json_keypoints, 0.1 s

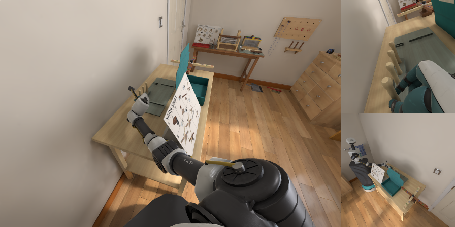R 744 -329 79, 80 18 -57, 22 -97 0, 2, tips 15 35 124, 16 58 125, 6 45 62, -10 43 56, -22 42 51. Base. Head -40 42. Camera 84 -57 622, 53 -47 -70, -64 -77 4
{"arm": {"points": [648.1, -351.3, 147.2, 741.9, -318.7, 78.9, 746.8, -340.0, 78.9], "thumb": [15.1, 34.7, 124.2], "index": [15.8, 57.7, 125.3], "middle": [6.4, 45.4, 62.5], "ring": [-10.1, 43.3, 55.7], "little": [-21.9, 41.7, 51.2]}, "base": [0.0, 0.0, 0.000], "head": [-0.696, 0.734]}

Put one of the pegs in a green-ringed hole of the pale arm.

{"arm": {"points": [650.7, -340.1, 190.1, 745.5, -310.8, 121.8, 749.4, -330.4, 121.7], "thumb": [17.0, 48.8, 119.8], "index": [17.8, 43.9, 120.4], "middle": [6.4, 45.4, 62.3], "ring": [-10.2, 43.6, 55.5], "little": [-21.2, 40.8, 52.0]}, "base": [0.1, 0.0, 0.000], "head": [-0.695, 0.733]}
